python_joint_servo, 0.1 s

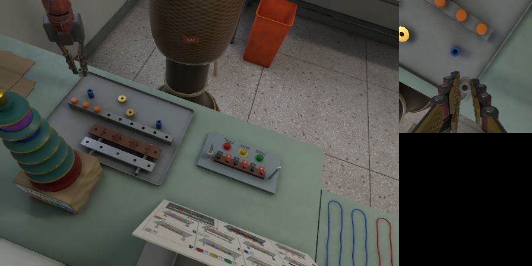R joints 42 22 42 91 0 24 -60, 418 -345 96, 0 0 -100, 32 -95 0, 15. Torso joints 340. Base. Camera 1016 -1 743, -53 8 -84, -6 99 13
arm.servo_j([0.728, 0.390, 0.741, 1.587, -0.003, 0.417, -1.055])
arm.gripper.move(0.015)
torso.move(0.340)
base.move(0.000, 0.000, 0.000)

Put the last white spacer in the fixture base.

arm.servo_j([0.665, 0.311, 0.718, 1.638, -0.008, 0.477, -1.040])
arm.gripper.move(0.001)
